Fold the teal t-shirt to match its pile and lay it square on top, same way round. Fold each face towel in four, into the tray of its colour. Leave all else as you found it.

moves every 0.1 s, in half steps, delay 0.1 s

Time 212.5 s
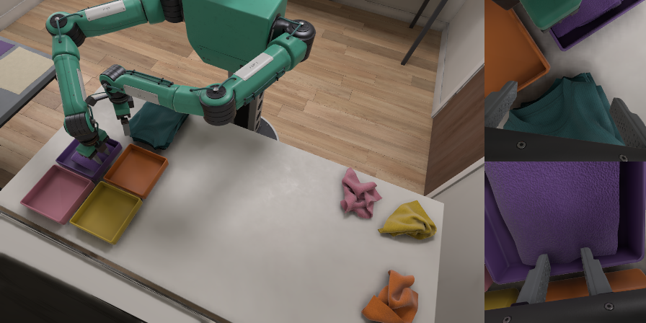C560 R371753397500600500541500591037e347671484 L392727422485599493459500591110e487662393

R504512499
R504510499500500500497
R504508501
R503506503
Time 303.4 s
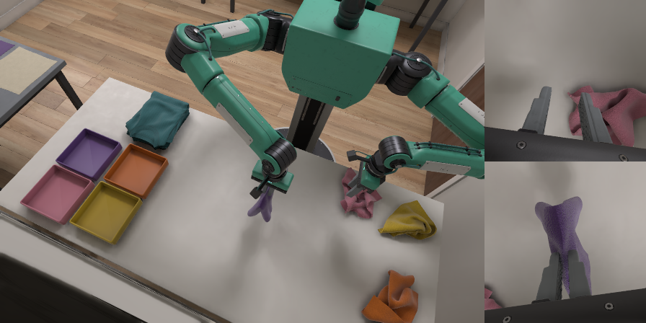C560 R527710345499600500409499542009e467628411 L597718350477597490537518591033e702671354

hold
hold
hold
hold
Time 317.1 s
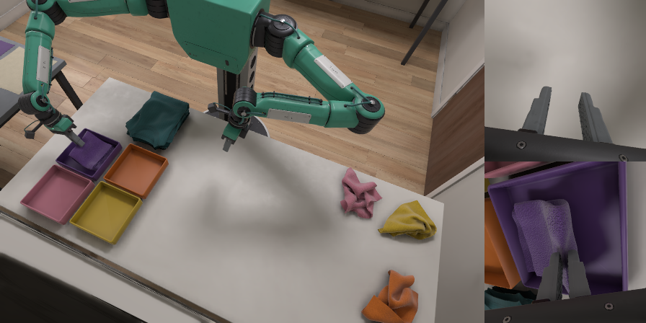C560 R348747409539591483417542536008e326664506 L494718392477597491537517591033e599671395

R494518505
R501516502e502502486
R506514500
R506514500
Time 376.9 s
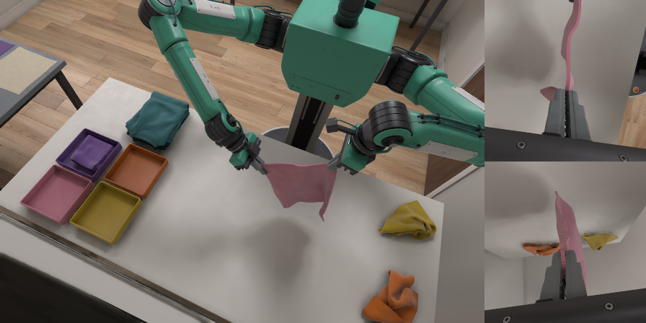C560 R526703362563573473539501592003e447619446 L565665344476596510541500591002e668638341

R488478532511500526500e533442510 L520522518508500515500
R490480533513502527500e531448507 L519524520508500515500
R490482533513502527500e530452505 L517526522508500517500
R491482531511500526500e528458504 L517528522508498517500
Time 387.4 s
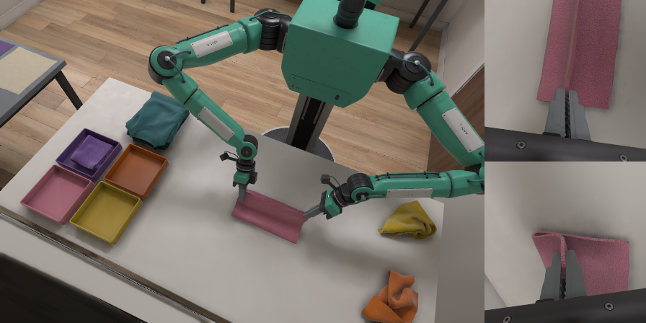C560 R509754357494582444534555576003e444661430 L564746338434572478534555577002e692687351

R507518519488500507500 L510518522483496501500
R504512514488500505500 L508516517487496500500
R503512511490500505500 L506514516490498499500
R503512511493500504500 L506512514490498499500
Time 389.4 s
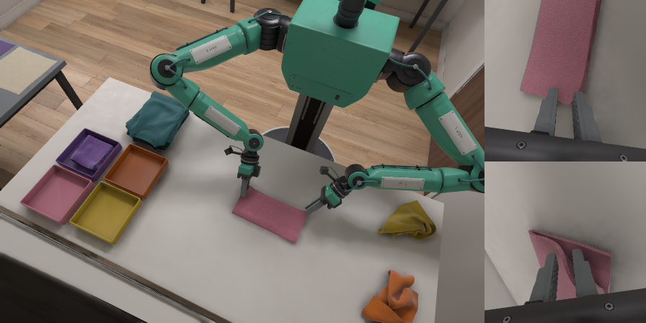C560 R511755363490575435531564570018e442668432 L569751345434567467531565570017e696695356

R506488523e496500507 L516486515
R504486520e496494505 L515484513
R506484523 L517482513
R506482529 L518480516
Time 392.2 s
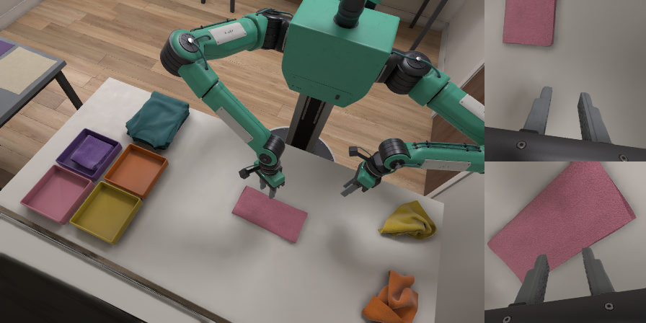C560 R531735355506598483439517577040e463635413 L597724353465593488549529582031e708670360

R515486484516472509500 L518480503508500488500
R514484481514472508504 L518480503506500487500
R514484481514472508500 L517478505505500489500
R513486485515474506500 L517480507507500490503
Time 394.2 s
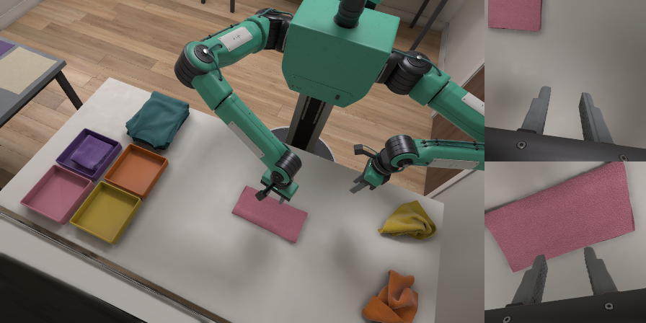C560 R536731349500600500419500558044e473637405 L602718354476597495552518584034e708667359

R503556482500484500500e515544477
R503554482501484498500e515542479
R501552484500484500500
R502550486500486500500
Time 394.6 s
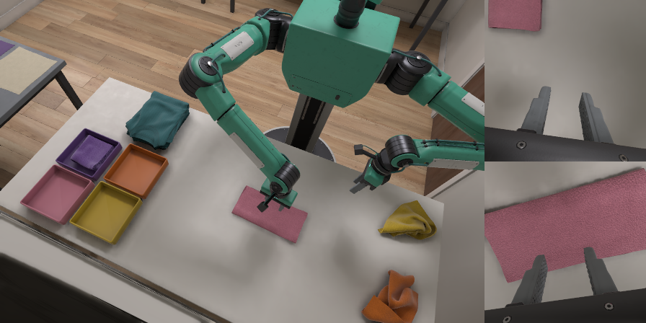C560 R536743345500600500412500548044e476645401 L602718354476597495552517584034e708666359

R500546492500490500500
R499538498
R499532502
R499530502
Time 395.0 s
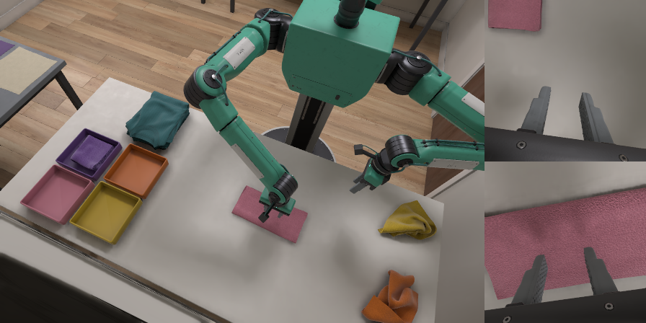C560 R537752343500600501410500543044e478652399 L602718354476597495552518584034e708667359

R499518502
R499506502
hold
hold
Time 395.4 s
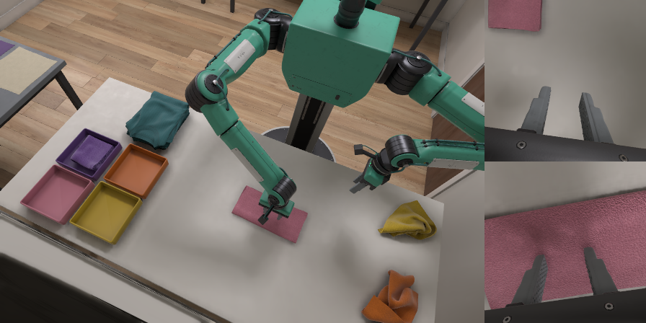C560 R537756343500600501410500543044e478654398 L602718354476597495552518584034e708667359

R499504504
R499508502
R499510502
R498510501
R497510503
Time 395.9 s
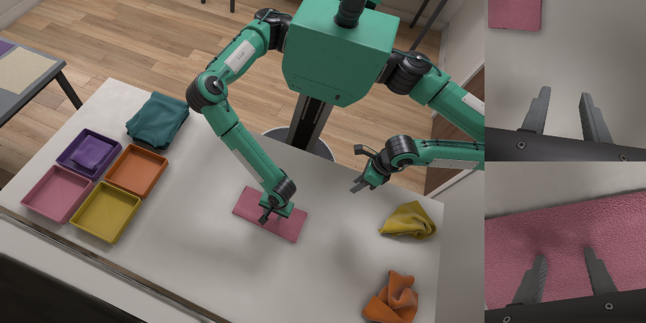C560 R537758343500600501410500543044e478655398 L602718354476597495552518584034e708667359

R499508504
R499506502
hold
hold
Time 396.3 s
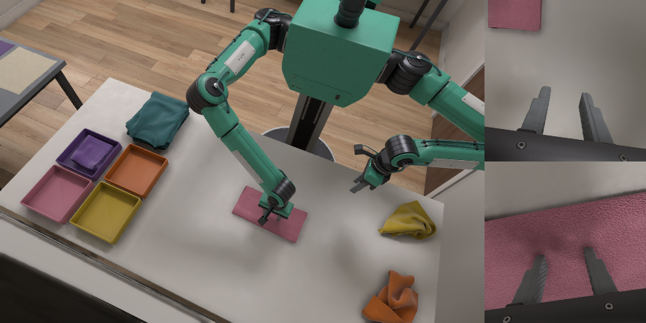C560 R537759343500600500410500543044e478656398 L602718354476597495552518584034e708666359

hold
R499504504500500500495
hold
hold
R499504504500500500497
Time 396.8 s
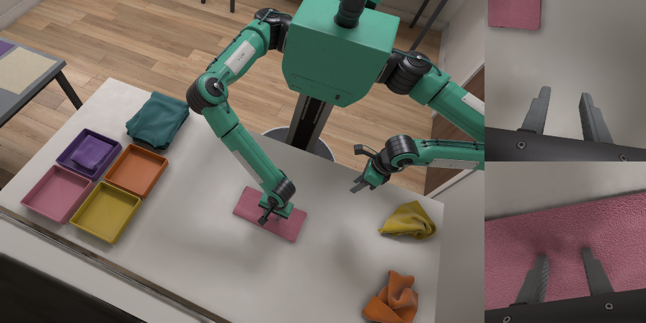C560 R537759343500600500410500543037e478656398 L602718354476597495552518584034e708667359

hold
hold
R499504504500500500495
hold
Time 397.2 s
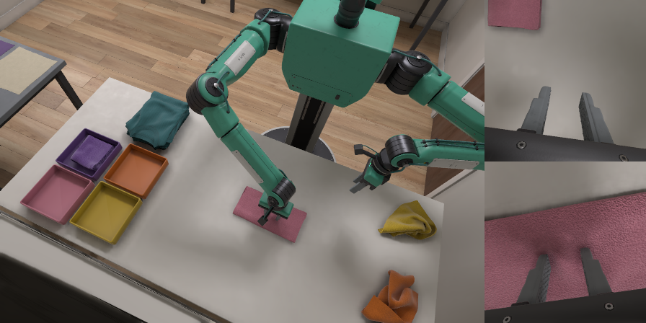C560 R537759343500600500410500543032e478656398 L602718354476597495552518584034e708667359

R499504502500500500495
hold
R499504504500500500497
hold
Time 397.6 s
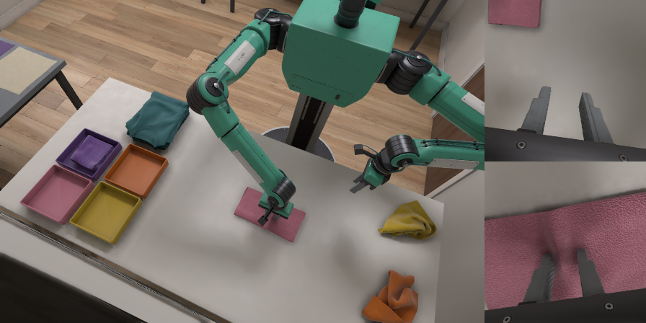C560 R537759343500600500410500543025e478656398 L602718354476597495552518584034e708667359

hold
R499504504500500500495
hold
R499504504500500500495
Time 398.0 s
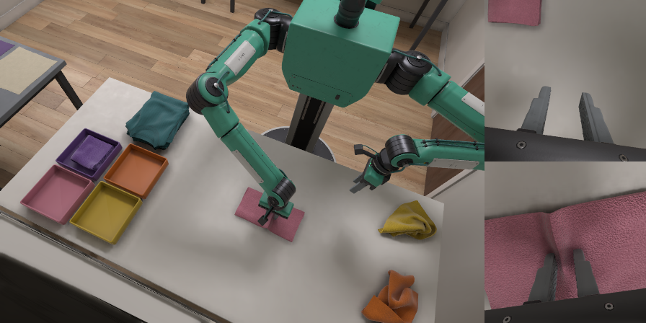C560 R537759343500600500410500543020e478656398 L602718354476597495552518584034e708667359

hold
R499504504500502500497
hold
hold
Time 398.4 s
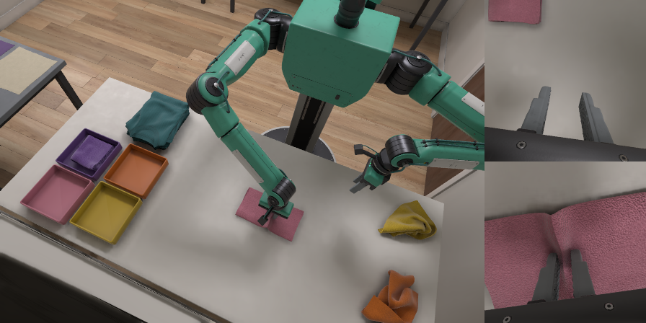C560 R537759343500600500410500544014e478656398 L602718354476597495552518584034e708667359

R499504502501500498495
hold
R499504504500500500497
hold
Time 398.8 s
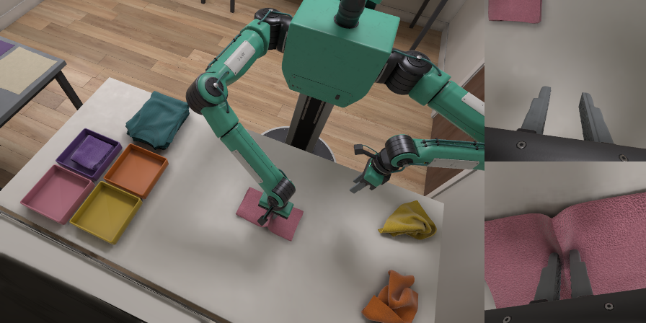C560 R537759343500600500410500543010e478656398 L602718354476597495552518584034e708667359

hold
hold
R499504504500500500497
hold
R499504504500500500497
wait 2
R499492504
R499482504
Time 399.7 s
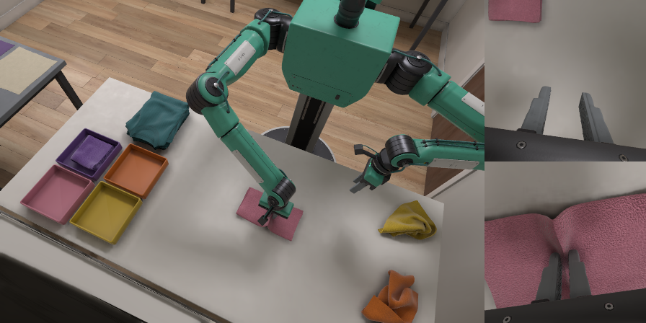C560 R537758343500600500410500543009e478655398 L602718354476597495552517584034e708667359

R499474502
R499470502
R499468502
R499468502
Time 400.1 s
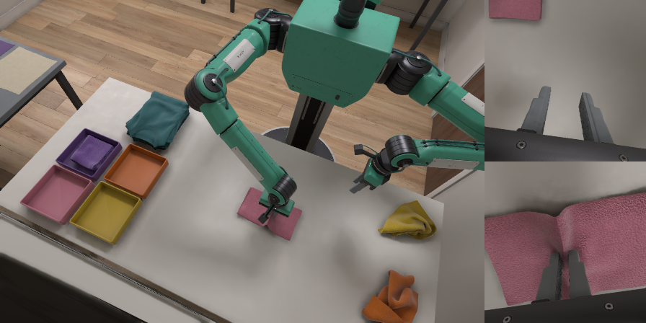C560 R537753343500600500410500543009e477652399 L602718354476597495552518584034e708667359

R499462502e499478504
R499454502e498472506
R501452502e498474506
R499450502e496476507
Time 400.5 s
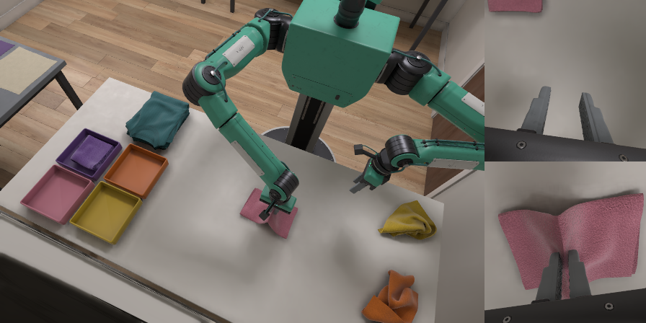C560 R537744343500600500410500543009e477646400 L602718354476597495552518584034e708667359

R499452502e496478507
R499450502e495476509
R499452504e498478508
R498450501e498478508
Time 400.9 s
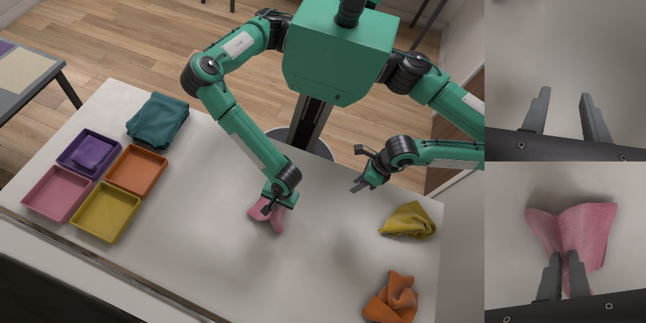C560 R537734343500600500410500543009e476641402 L602718354476597495552517584034e708667359

R490450493e496484507
R480448482e496484507
R475450478501500498500e496486507
R475448478501498498500
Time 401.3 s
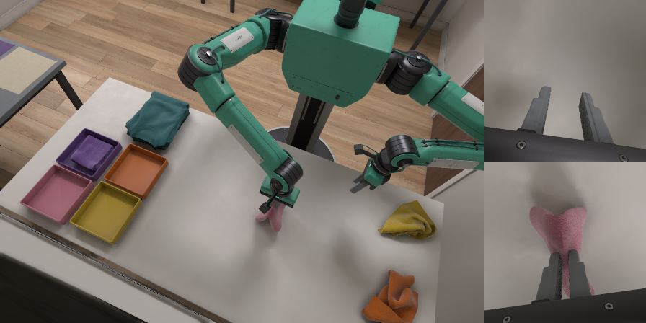C560 R533723339501600500410500543009e474636404 L602718354476597495552518584034e708666359

R475448480
R475448478
R477448479
R479450479
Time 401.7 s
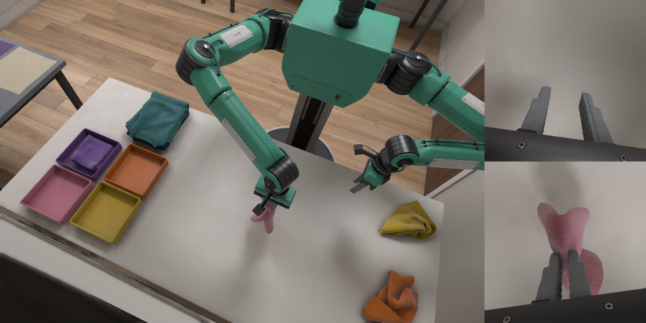C560 R529713334501600500409500542009e473633406 L602718354476597495552518584034e708667359

R484468489
R494488498500498500500
hold
hold
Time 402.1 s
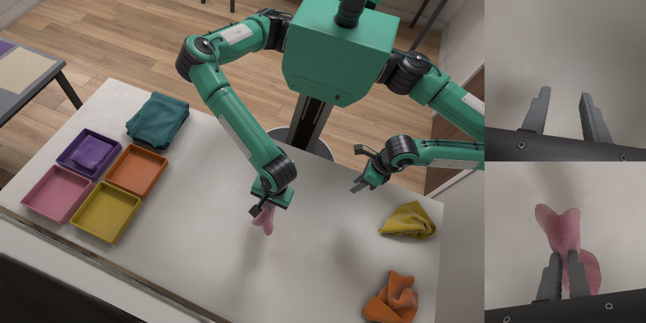C560 R527710333501600501409500542009e473632406 L602718354476597495552518584034e708667359

hold
hold
hold
hold
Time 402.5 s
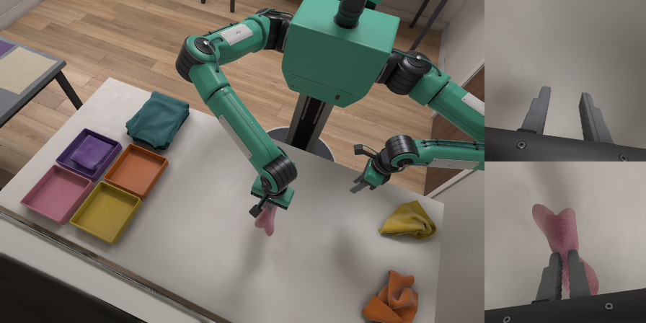C560 R527710333500600501409500542009e473632406 L602718354476597495552518584034e708667359

hold
hold
hold
hold
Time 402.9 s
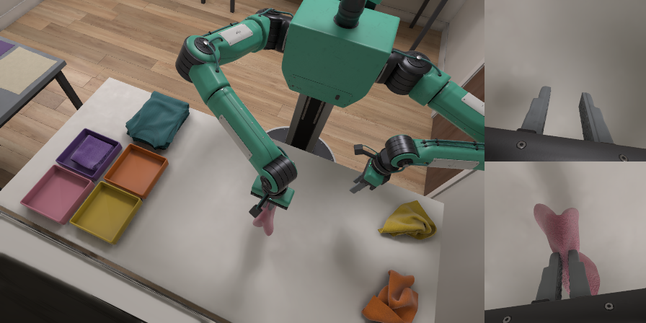C560 R527710333500600501409500542009e473632406 L602718354476597495552518584034e708667359

hold
hold
B500498500
B501492500
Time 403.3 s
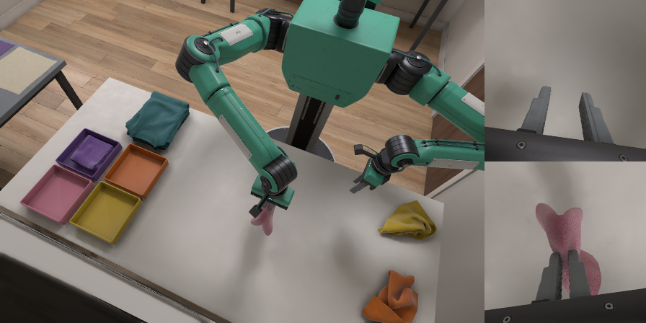C560 R527710333500600501409500542009e473632406 L602718354475597495552518584034e708667359

B501483500
B502475500
B502467500
B503460501
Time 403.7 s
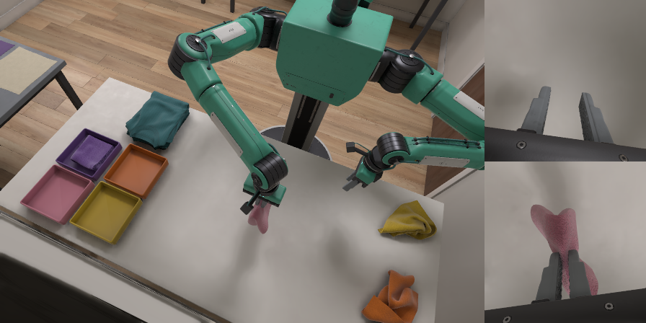C560 R517710336500600501409500542009e464632410 L592718357475597495552518584034e698667362

B504453501
B504447500
L497498503501500498500 B504442500
B505437501
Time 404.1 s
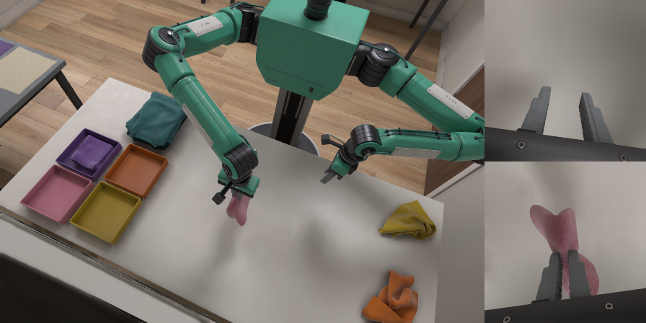C560 R497710343500600501409500542009e443632417 L572718365476597495552517584034e678667369

B506433501
B505430500
B505428500
B505427500
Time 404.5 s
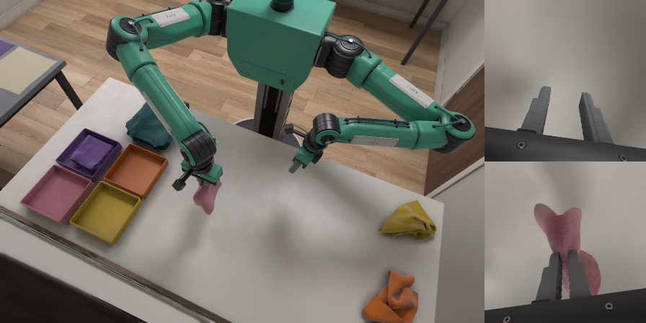C560 R470710353500600501409500541009e416632426 L544718375476597495552517584034e650667379

B506426501
B506426501
L498498501 B505429500
B505432500
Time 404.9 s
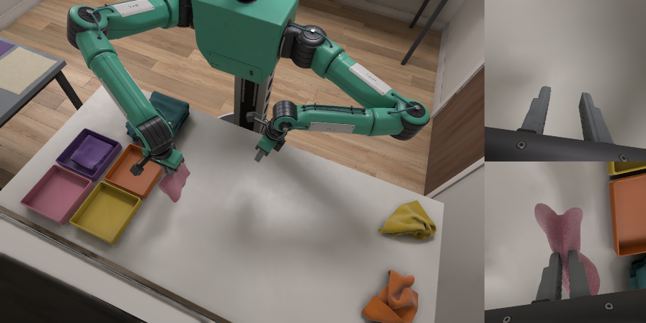C560 R440710363501600501409500541009e387632437 L515718385476597495552517584034e621666390

B505436501
B505440501
B504444500
B504450500
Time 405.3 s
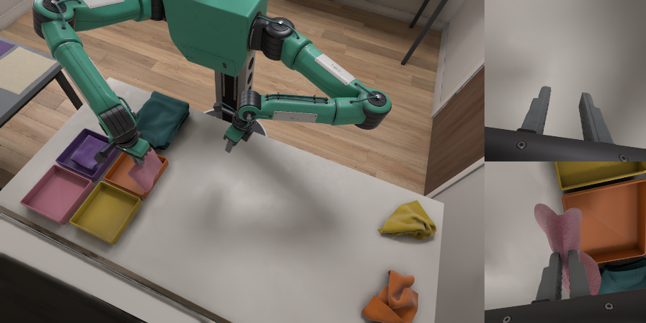C560 R416710371501600500409500541009e363632445 L491718393476597495551517584034e597666399

B503456500
B503463500
B502471500
B502479500
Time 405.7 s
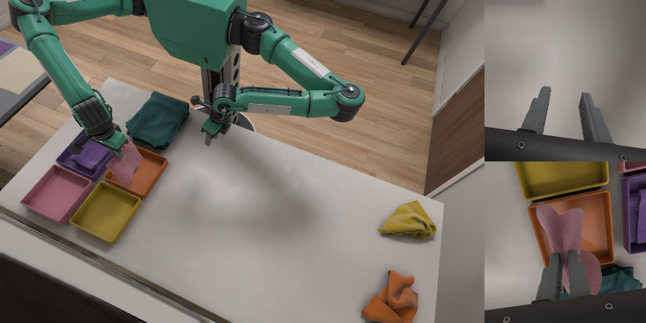C560 R401710377501600500409500541009e347632450 L476718399476597495551517584034e582666404

B501488500
hold
hold
hold
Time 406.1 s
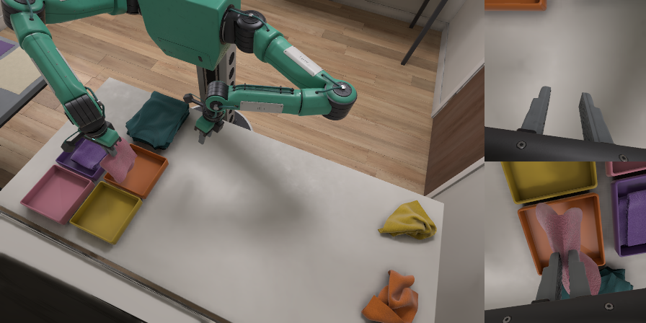C560 R398710378501600500409500541009e345632451 L473718400476597495551517584034e579666405

hold
hold
hold
hold
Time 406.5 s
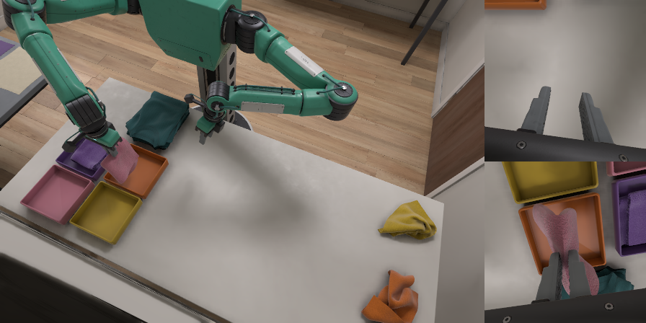C560 R398710378501600500409500541009e345632451 L473718400476597495551517584034e579667405

hold
hold
hold
hold
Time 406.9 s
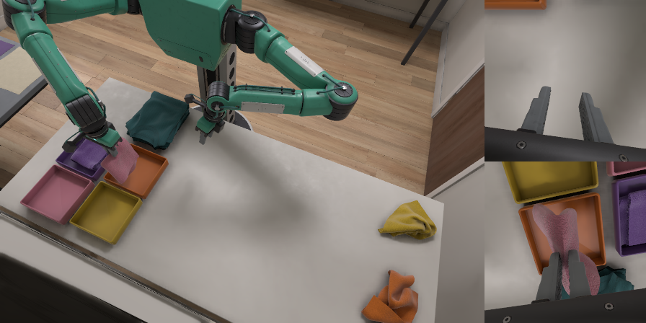C560 R398710378500600501409500541009e345632451 L473718400476597495551517584034e579666405

hold
hold
hold
hold
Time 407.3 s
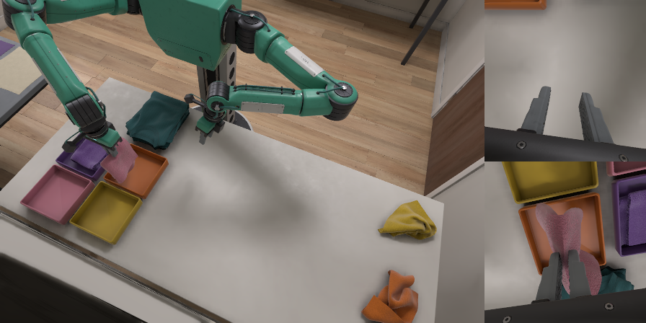C560 R398710378500600501409500541009e345632451 L473718400476597495551517584034e579667405

hold
hold
hold
hold
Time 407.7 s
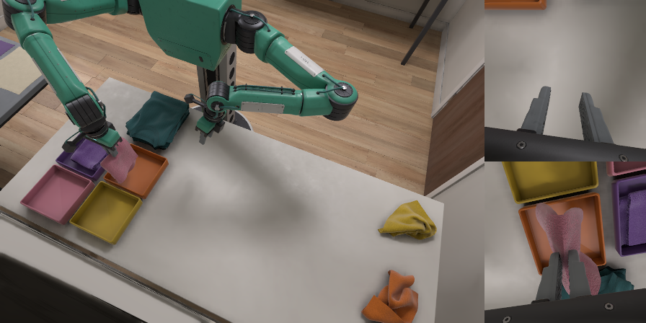C560 R398710378500600501409500541009e345632451 L473718400476597495551517584034e579666405

hold
hold
hold
hold
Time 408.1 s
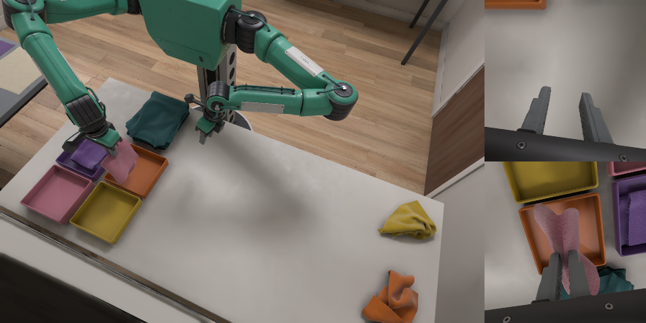C560 R398710378500600501409500541009e345632451 L473718400476597495551517584034e579666405

hold
hold
hold
hold
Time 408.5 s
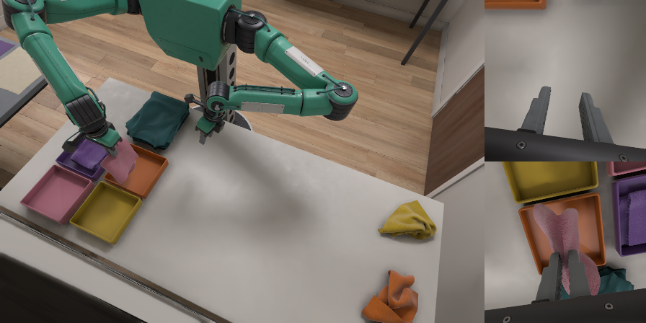C560 R398710378500600501409500541009e345632451 L473718400476597495551517584034e579666405

hold
hold
hold
hold
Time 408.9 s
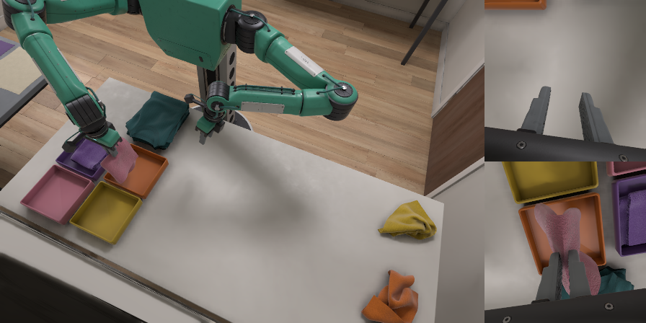C560 R398710378500600501409500541009e345632451 L473718400476597495551517584034e579666405

hold
hold
hold
hold
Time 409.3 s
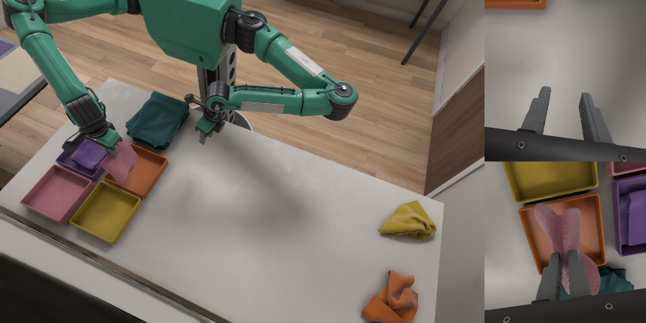C560 R398710378500600501409500541009e345632451 L473718400476597495551517584034e579666405

hold
hold
hold
hold
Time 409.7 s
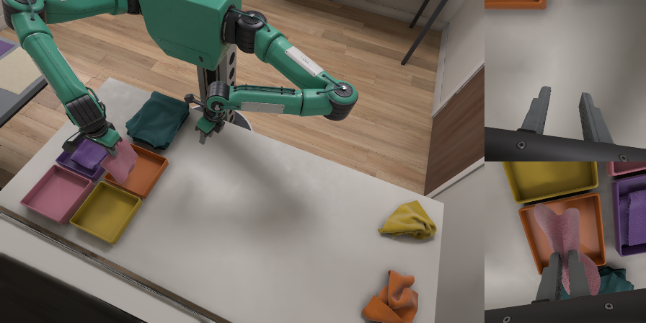C560 R398710378500600501409500541009e345632451 L473718400476597495551517584034e579666405

hold
R492500477
R487502452
R485504439
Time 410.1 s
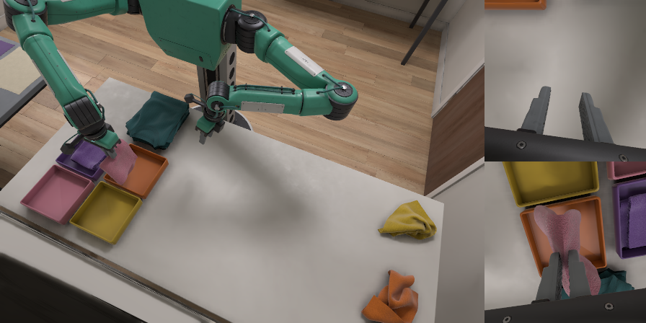C560 R397710373501600501409500541009e347635449 L473718400476597495551517584034e579666405

R484504441
R484504441
R486504442498498501500
R484504441
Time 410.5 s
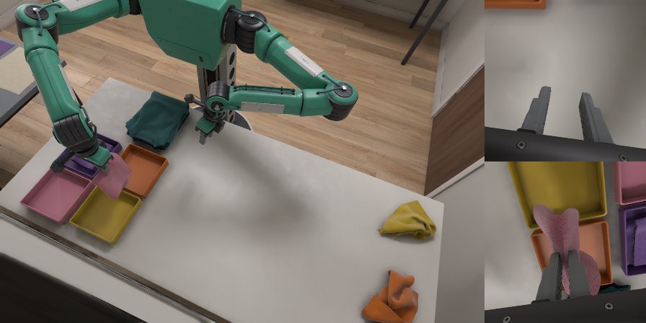C560 R394711359500600501409500541009e355641443 L473718400476597495551517584034e579666405

R484504443
R484508456
R484514470
R482516478
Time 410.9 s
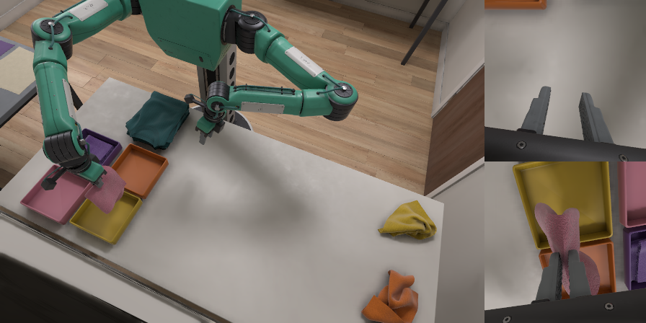C560 R391714349500600501409500540009e363647438 L473718399476597495551517584034e579666405

R482518478
R484518476
R485518479
R489520488498500499500
